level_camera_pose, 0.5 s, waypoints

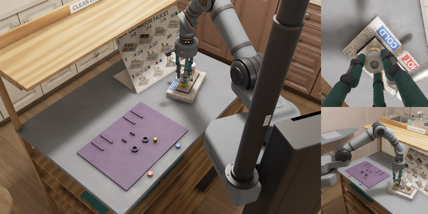R 114 969 1202, 0 100 0, -91 0 41, 37. Base. Camera 1072, 0 70 72, 100 0 0
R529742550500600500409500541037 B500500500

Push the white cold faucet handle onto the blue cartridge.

R529744551500600500409500541025 B499500500
